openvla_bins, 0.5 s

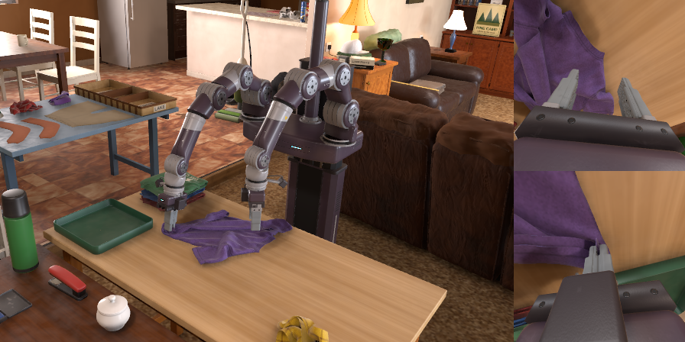R -302 193 1700, -15 95 27, -58 14 -80, 4. L -8 163 1597, -4 91 40, 9 41 -91, 64. Base. Camera 1711, 5 -91 -40

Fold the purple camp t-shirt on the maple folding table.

128 128 128 128 128 128 9 92 148 118 130 90 110 174 128 128 128
